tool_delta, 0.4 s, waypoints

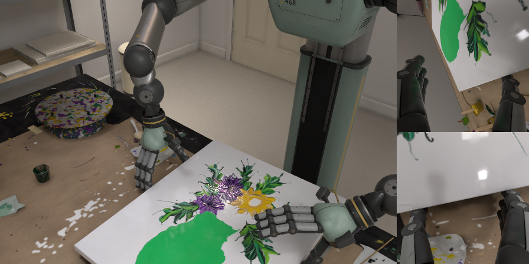R -90 686 824, 14 98 -17, -73 -1 -68, 126, tips 0 -75 145, 23 74 147, 0 74 147, -23 74 147. L 166 617 512, -83 55 -5, 56 83 -7, 126, tips 0 81 142, 23 -74 147, 0 -74 147, -23 -74 147. Camera 1464, 0 56 83, 100 0 0

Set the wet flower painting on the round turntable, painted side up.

R514499458500501497500t500500500i500498501m500500500r500500500 L502459480503502498496t500482507
